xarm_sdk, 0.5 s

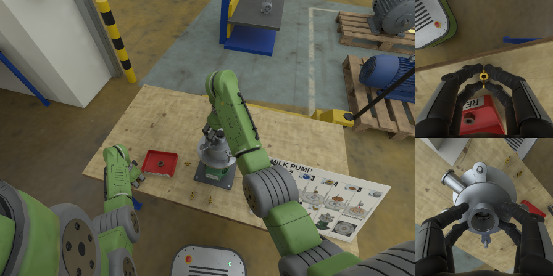R 536 1 1028, -1 -3 -100, -53 85 -2, 49, tips 19 -33 146, 18 32 146, -18 31 146, -18 -32 146. L 420 380 763, 0 0 -100, 43 90 0, 1, tips 18 8 147, 18 -9 148, -18 -8 147, -18 9 147. Base. Head 6 56. Camera 104 8 1654, 56 5 -83, 10 -100 0
right.set_servo_cartesian([536.3, 1.0, 1028.3, -178.7, -1.7, -148.3])
right.set_gripper_position(328)
right.move_thumb(18.7, -32.8, 145.7)
right.move_index(18.4, 31.9, 146.1)
right.move_middle(-18.4, 31.4, 145.7)
right.move_ring(-18.4, -31.7, 145.9)
left.set_servo_cartesian([420.3, 380.0, 762.7, -180.0, 0.1, 154.7])
left.set_gripper_position(8)
left.move_thumb(18.4, 8.1, 147.4)
left.move_index(18.4, -9.1, 147.6)
left.move_middle(-18.4, -8.1, 147.4)
left.move_ring(-18.4, 9.2, 147.2)
base.move(0.0, 0.0, 0.0)
head.move(5.5, 55.9)

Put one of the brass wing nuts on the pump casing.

right.set_servo_cartesian([536.9, 1.1, 1044.8, -178.7, -1.7, -148.3])
right.set_gripper_position(363)
right.move_thumb(18.0, -34.8, 146.7)
right.move_index(18.4, 35.5, 147.0)
right.move_middle(-18.4, 34.7, 146.6)
right.move_ring(-18.4, -35.1, 146.8)
left.set_servo_cartesian([421.3, 378.7, 776.8, -179.9, 0.0, 154.5])
left.set_gripper_position(0)
left.move_thumb(18.4, 1.4, 144.3)
left.move_index(18.4, 0.7, 143.0)
left.move_middle(-18.4, 1.0, 143.4)
left.move_ring(-18.4, 1.5, 143.1)
base.move(-0.1, 0.0, 0.0)
